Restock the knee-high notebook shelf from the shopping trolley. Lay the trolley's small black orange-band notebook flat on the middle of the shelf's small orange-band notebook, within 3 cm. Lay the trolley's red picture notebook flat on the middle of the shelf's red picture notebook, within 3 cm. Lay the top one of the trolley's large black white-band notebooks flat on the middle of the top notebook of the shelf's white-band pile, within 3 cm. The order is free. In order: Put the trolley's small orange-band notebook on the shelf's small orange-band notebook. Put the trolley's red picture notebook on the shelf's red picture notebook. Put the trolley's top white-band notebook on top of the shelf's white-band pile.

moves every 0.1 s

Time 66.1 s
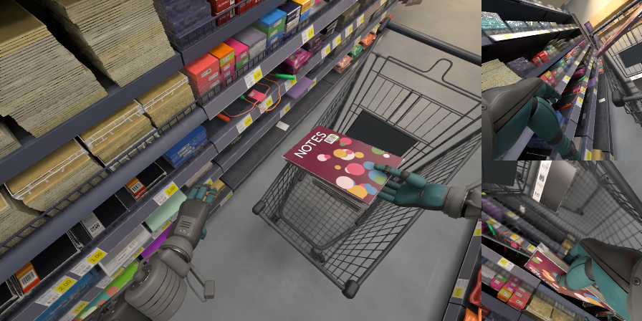C560 R584619313426493567495600505011t517549622i520575624m504574625r488573621e644571196 L478637291509590542480543412096t515512623i521394624m504393625r488393621e398628197 E480560

R500498501502500503500 L501500500500499500500
hold
R500499500501500501500t502528482 L500500500500500500500
hold
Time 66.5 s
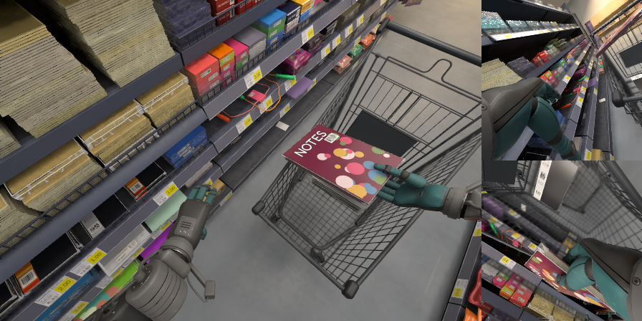C560 R584619313426492567494600506011t517549622i520575624m504574625r488573621e644573195 L478637291509591542481543412096t515512623i521394624m504393625r488393621e398628196 E480560

R499499500501500502500
R500499501
hold
hold
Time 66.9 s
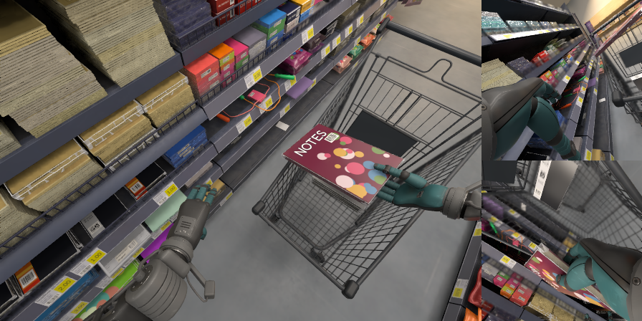C560 R584619313426491567494600506011t517549622i520575624m504574625r488573621e644573195 L478637291509591542480543412096t515512623i521394624m504393625r488393621e398628196 E480560

hold
hold
R500499501
hold
hold
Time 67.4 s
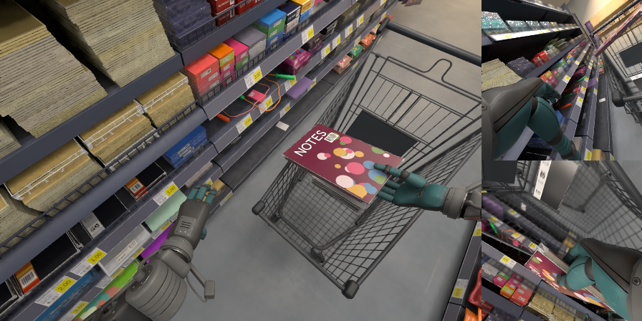C560 R584619313426491567494600506011t517549622i520575624m504574625r488573621e644573195 L478637291509591542480543412096t515512623i521394624m504393625r488393621e398628196 E480560

hold
B499501500
Rt501529481i500486498r500499501 B498503502
R500499500 B496508503
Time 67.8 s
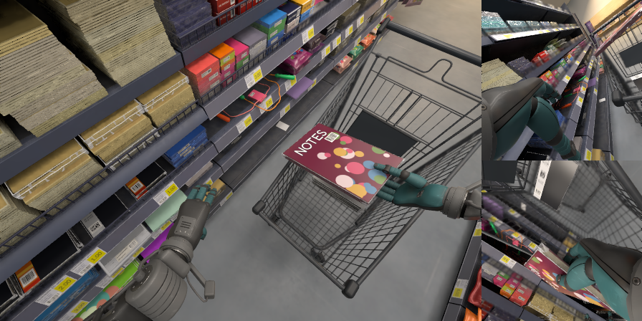C560 R584619313426491567494600506011t517549622i520575625m504574625r487573621e644573195 L479637291509590542481543412096t515512623i521394624m504393625r488393621e398628197 E480560

B493513505
Rr501497500 B490518507
B487523509
B485528511
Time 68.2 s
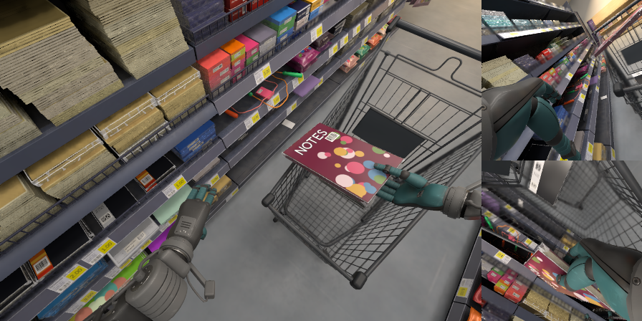C560 R584619313426491567494600506011t516549622i520575625m504574625r488573622e645573196 L478637291509590542481543412096t515512623i521394624m504393625r488393621e399628198 E480560

B484533513
L499500500 B482537515
B479541516
B478545517
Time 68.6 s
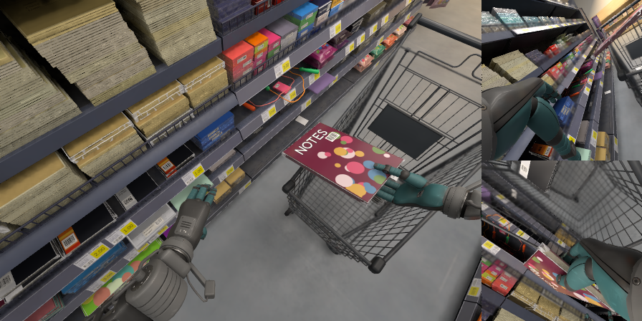C560 R584619313426491567494600506011t516549622i520575625m504574625r488573622e646573196 L479637291509590542480543412096t515512623i521394624m504393625r488393621e400628199 E480560

B477549518
B476553520
B476557521
B475560523
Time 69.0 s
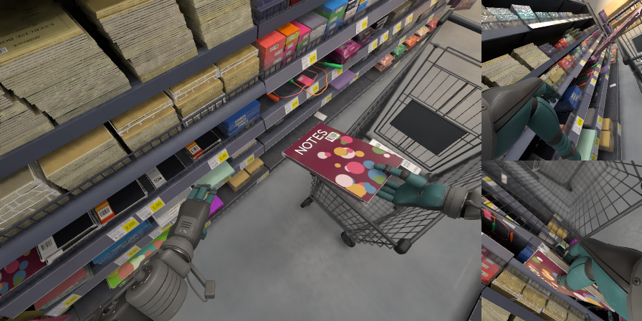C560 R584619313426491567494600506011t516549622i520575625m504574625r488573622e646573196 L479637291509590542480543412096t515512623i521394624m504393625r488393621e401628199 E480560

B474563523
Rt502529480r500498499 B475566524
B476569525
B476571526
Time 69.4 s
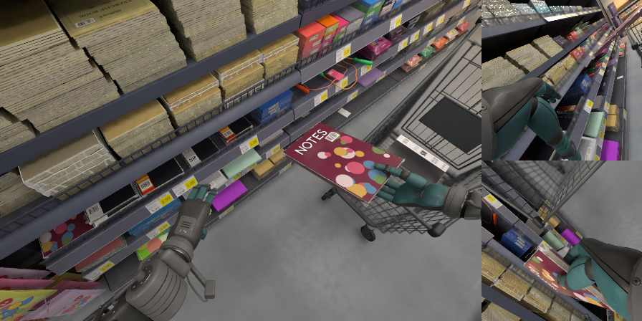C560 R584619313426491567494600506010t517549621i520575625m504575625r488573621e647573196 L479637291509590542480543412096t515512623i521394624m504393625r488393621e401628200 E480560

B476573526
R500499499501500501500 B477575526
B479576526
B481576527
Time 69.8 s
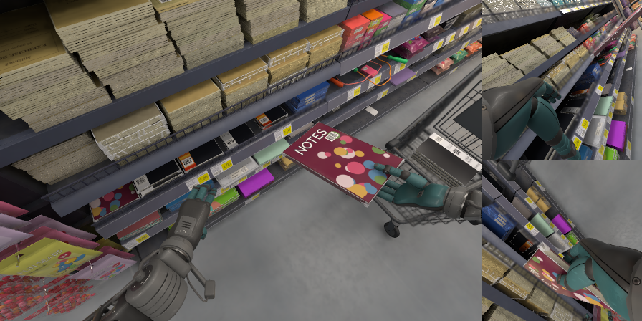C560 R584619313426491567494600506010t517550621i520576625m504575625r488573621e647573196 L479637291509591542480542412096t515512623i521394624m504393625r488393621e402628200 E480560

B482575527
B483575526
B485574525
B487573525
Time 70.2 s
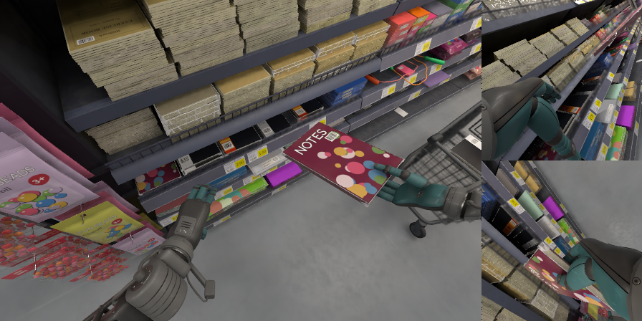C560 R584619313426491567494600506010t517550621i520576625m504575625r488573621e647573196 L478637291509591542480542412096t515512623i521394624m504393625r488393621e402628199 E480560

B489571525
B491569524
R501499501 B492566523
B493563522
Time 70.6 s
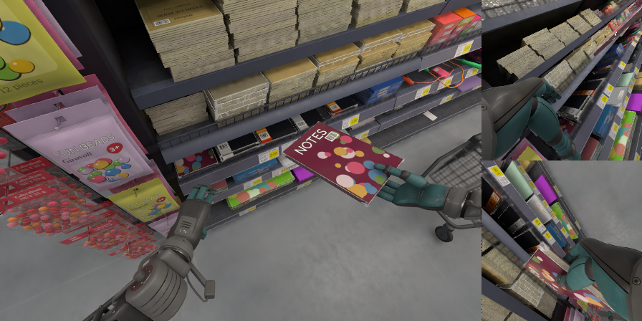C560 R584619313426491567494600506010t517550621i520576625m504575625r488573621e647573195 L478637291509590542480543412096t515512623i521394624m504393625r488393621e401628199 E480560

B495559520
B496556519
B497552518
B498548517
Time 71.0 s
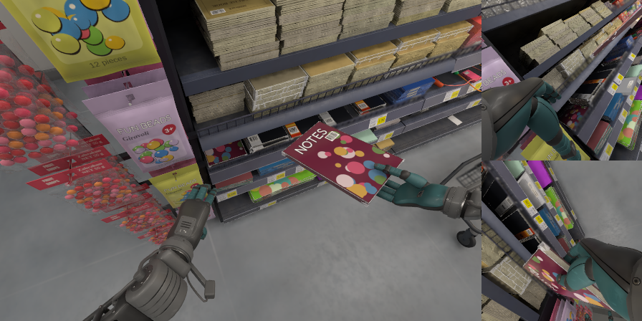C560 R584619313426491567494600506010t517550621i520576625m504575625r488573621e646573195 L478637291509591542480543412096t515512623i521394624m504393625r488393621e401628198 E480560

B499543515
Rt502529480 B499538513
B499533511
B500528510
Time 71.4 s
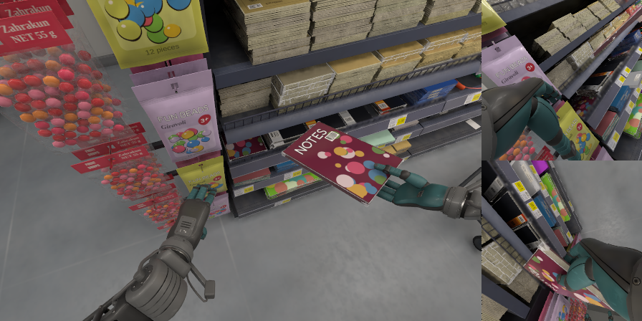C560 R584619313426491567494600506010t517550621i520576625m504575625r488573621e645573195 L478637291509591542480543412096t515512623i521394624m504393625r488393621e400628197 E480560

B501522508
B500517506
B500512504
B500507502
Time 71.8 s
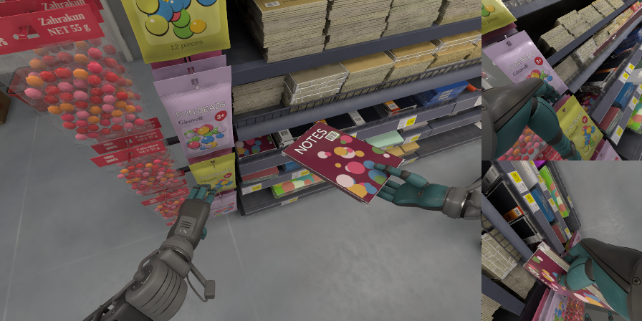C560 R584619313426491567494600506010t517550621i520576625m504575625r488573621e644573195 L478637291509591542480542412096t515512623i521394624m504393625r488393621e399628197 E480560

hold
hold
hold
Rt502530479r500498500
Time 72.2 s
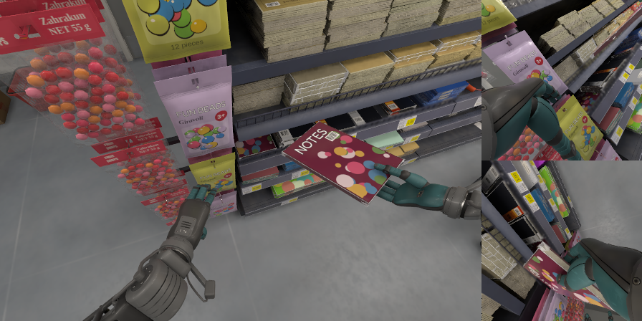C560 R584619313426491567494600506010t517550621i520576625m504575625r488573621e644573195 L479637291509590542481543412096t515512623i521394624m504393625r488393621e398628196 E480560

hold
hold
hold
hold
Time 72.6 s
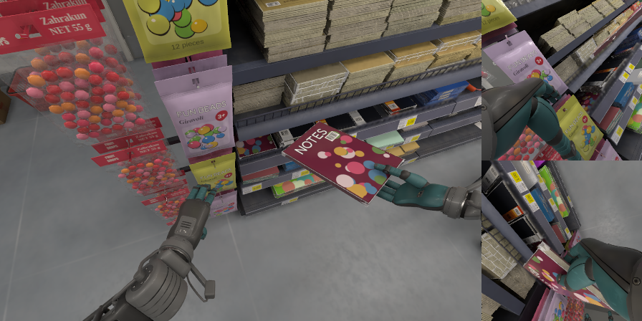C560 R584619313426491567494600506010t517550621i520576625m504575625r488573622e644573195 L479637291509590542480543412096t515512623i521394624m504393625r488393621e398628196 E480560

R494504502499501502500
R487510504497502504500
R478517507494504506500
R474520508492505507500
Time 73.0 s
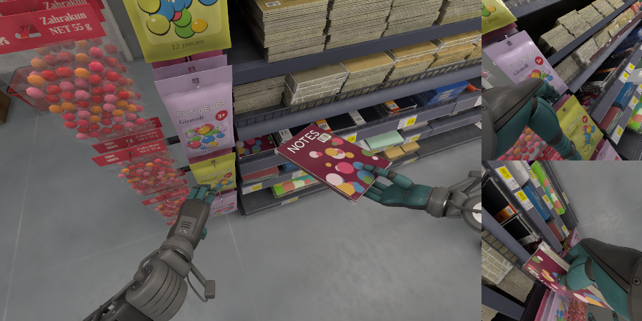C560 R578624315429492570489599500010t517550621i520576625m504575625r488573622e646571201 L478637291509591542480543412096t515512623i521394624m504393625r488393621e398628197 E480560

R477519507494505506500
R483516505496504504500
R487515504497504503500
R488515504498503502500e503490531
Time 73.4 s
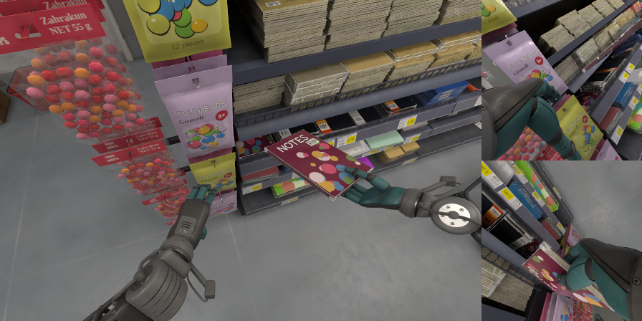C560 R571631317434494575483598494010t517550621i520576625m504575625r488573622e649566215 L479637291509591542480543412096t515512623i521394624m504393625r488393621e398628197 E480560

R488514505498503502500e501482538
R488513505499503502500e499479544 Le500500499
R490515503501504501500e496481544
R490516502503503501500e495491540
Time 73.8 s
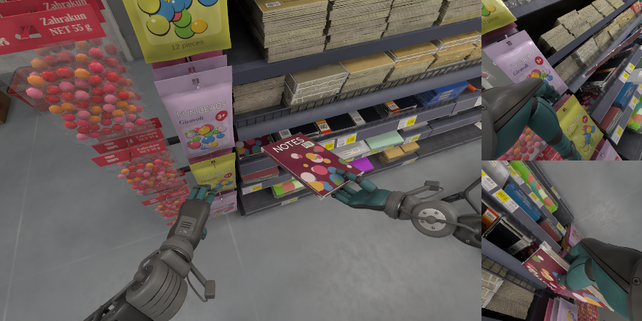C560 R568638319438494578483598494010t517550621i520576625m504575625r488573622e649558232 L479637291509591542480543412096t515512623i521394624m504393625r488393621e398628196 E480560

R490517501502503500500e495501533
R493516502502504499500e497507523
R494516502503504499500
R494521501504504498500
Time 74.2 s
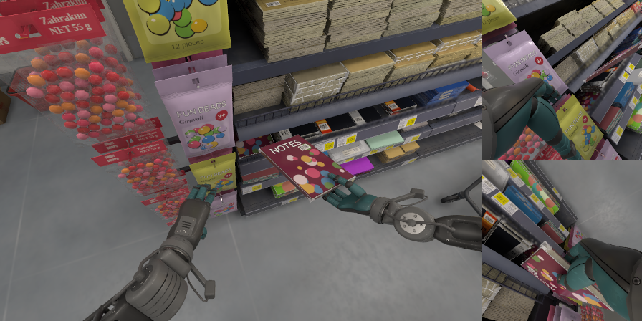C560 R565645319442493581485599498010t517550621i520576625m504575625r488573622e647560243 L479637291509591542480543412096t515512623i521394624m504393625r488393621e398628196 E480560

R493535499508507495500
R490548494511510493500
R485552484511512494500
R482547477510512496500
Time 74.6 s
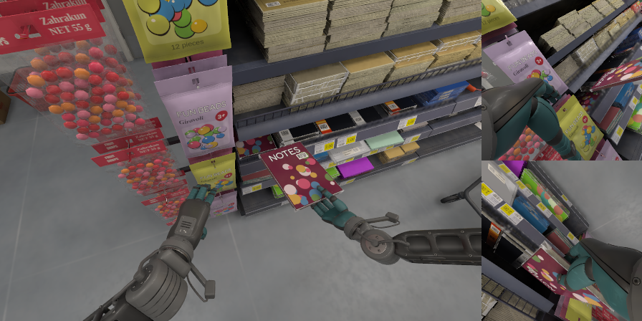C560 R561664316452487587494599512010t517550621i520576625m504575625r488573622e643576257 L479637291509591542480543412096t515512623i521394624m504393625r488393621e398628196 E480560

R481538474509511498500
R483529477508509499500
R486521482506507500500
R490514488504505500500
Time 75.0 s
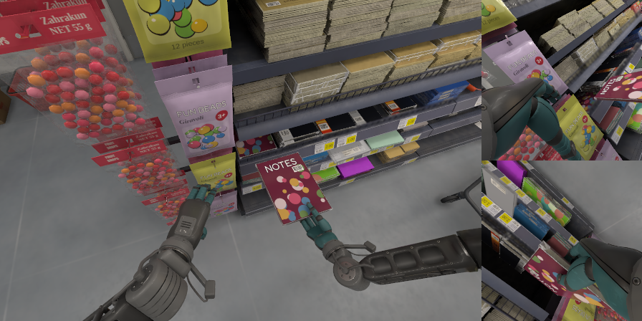C560 R555675307462479590498598522010t517550621i520576625m504575625r488573622e633597265 L478637291509591542480542412096t515512623i521394624m504393625r488393621e398628196 E480560

hold
R499501499
hold
hold
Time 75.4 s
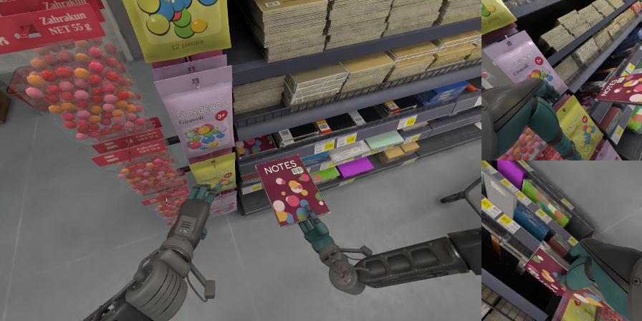C560 R554676306464479591499598522010t517550621i520576625m504575625r488573622e631600266 L479637291509590542480543412096t515512623i521394624m504393625r488393621e398628196 E480560

R496499512
R492500524
R487501539502500501500
R484501547
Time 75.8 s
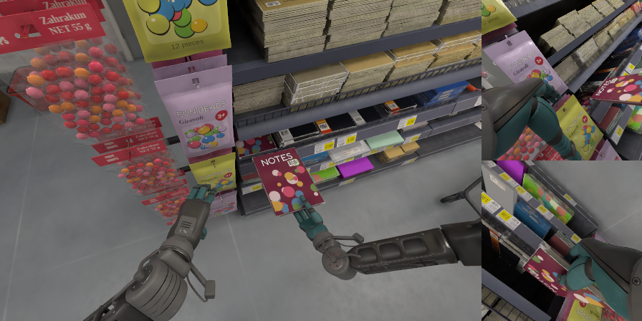C560 R551677317464478591499597523010t517550621i520576625m504575625r488573622e629601268 L479637291509591542481543412096t515512623i521394624m504393625r488393621e398628196 E480560

R482501550
R482501550501500500500e483505517
R483502550e481505518
R483501551
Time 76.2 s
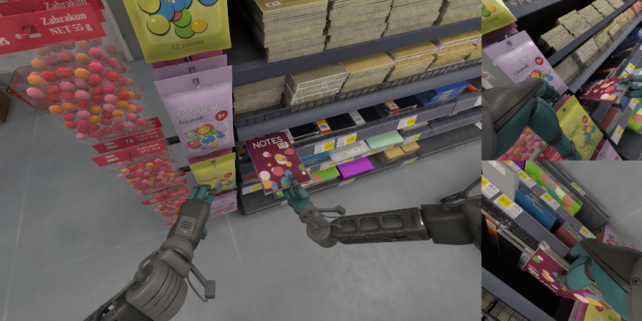C560 R543678338463478590499597523010t517550621i520576625m504575625r488573622e622603275 L479637291509591542480543412096t515512623i521394624m504393625r488393621e398628196 E480560

R483501550
R483501550
R483502550
R483502550
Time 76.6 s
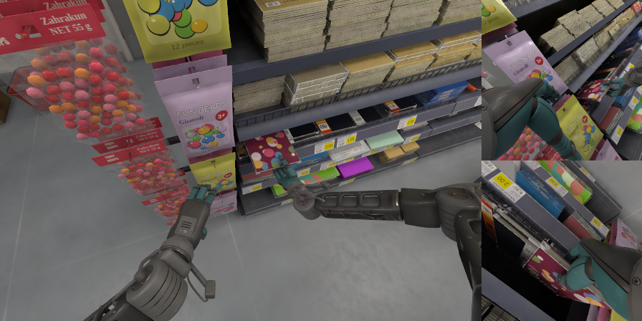C560 R536679358463478590499597523010t517550621i520576625m504575625r488573622e613606281 L479637291509591542481543412096t515512623i521394624m504393625r488393621e398628196 E480560

R483501550502500500500e471506517
R482502549
R480502549
R479504546500500501500
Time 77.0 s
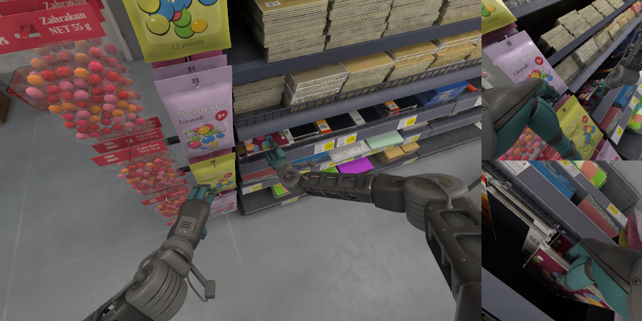C560 R528680379463477590500597524010t517550621i520576625m504575625r488573622e600609288 L479637291509591542481543412096t515512623i521394624m504393625r488393621e398628196 E480560

R477508538496500500500
R477513529492500498500
R483514520490500497500
R492512514489500497500
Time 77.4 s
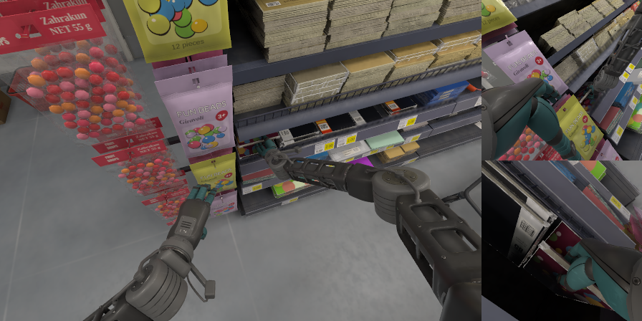C560 R521686390462489592503599513010t517550621i520576625m504575625r488573622e585611292 L478637291509591542480543412096t515512623i521394624m504393625r488393621e399628196 E480560

R498509509491500497500
R499506506494500498500
R498503503497500500500
hold
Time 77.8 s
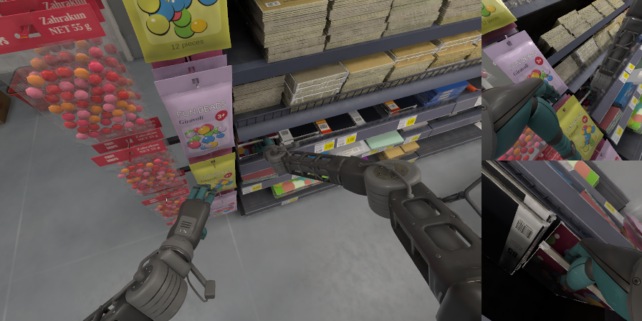C560 R520689392462498593505600504010t517550621i520576625m504575625r488573622e580608295 L478637291509591542480543412096t515512623i521394624m504393625r488393621e398628196 E480560

R500499501
hold
Rt495505497i500505500m500507500r500508500
Rt491479503i499515500m500514501r500515501
